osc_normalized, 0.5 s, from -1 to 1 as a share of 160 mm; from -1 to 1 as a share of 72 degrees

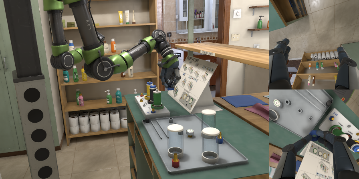R 509 -227 1050, 0 -1 -100, -38 93 -1, 13, tips 0 -14 145, 12 15 146, -12 17 147. L 344 461 1051, 17 10 -98, -78 62 -7, 126, tips 0 75 145, 12 -74 147, -12 -74 147. Base. Camera -161 -1171 1345, 43 86 -26, 89 -46 -5

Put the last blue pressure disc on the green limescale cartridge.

[0.028, 0.624, -0.047, 0.002, 0.002, 0.005, 1.00, 0.000, 0.000, 0.000, 0.000, 0.000, 0.000, 0.000, 0.000, 0.000, 0.000, 0.002, -0.001, 0.000, 0.000, 0.000, -1.00, 0.000, 0.000, 0.000, 0.000, 0.000, 0.000, 0.000, 0.000, 0.000, 0.000, 0.000, 0.000]
